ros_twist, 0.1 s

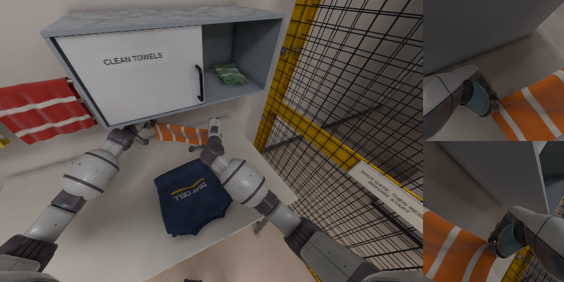R 754 -23 200, 68 -12 -72, 71 -12 69, 0, tips 22 44 154, 30 64 155, 6 63 155. L 819 341 202, 68 -12 -72, -71 12 -69, 0, tips 21 -44 154, 30 -63 155, 5 -62 154. Base. Head 0 46. Camera 119 0 763, 69 0 -72, 0 -100 0

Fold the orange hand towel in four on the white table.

right_twist: {linear: {x: 0.000, y: 0.000, z: 0.000}, angular: {x: 0.00, y: 0.00, z: 0.00}}
right_gripper: {position: 0.000}
right_thumb: {thumb_x: 0.000, thumb_y: 0.000, thumb_z: 0.000}
right_index: {index_x: 0.000, index_y: 0.000, index_z: 0.000}
right_middle: {middle_x: 0.000, middle_y: 0.000, middle_z: 0.000}
left_twist: {linear: {x: 0.000, y: 0.000, z: 0.000}, angular: {x: 0.00, y: 0.00, z: 0.00}}
left_gripper: {position: 0.000}
left_thumb: {thumb_x: 0.000, thumb_y: 0.000, thumb_z: 0.000}
left_index: {index_x: 0.000, index_y: 0.000, index_z: 0.000}
left_middle: {middle_x: 0.000, middle_y: 0.000, middle_z: 0.000}
cmd_vel: {linear: {x: -0.076, y: 0.045}, angular: {z: -0.41}}
head: {pan: 0.00, tilt: 0.00}
